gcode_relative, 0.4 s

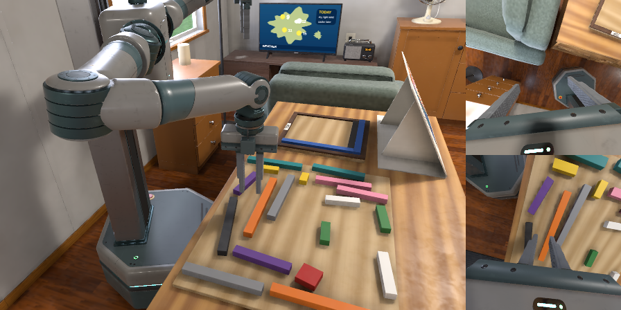R 354 -508 84, 0 1 -100, 97 -24 0, 30. L 432 359 294, 0 0 -100, 0 -100 0, 128. Base. Camera 276 -1203 595, 5 86 -51, 100 -7 -3

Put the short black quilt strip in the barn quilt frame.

T1 G91 G1 X-43.2 Y-39.3 Z-4.0 A-0.3 B-0.1 C1.6 S30.2
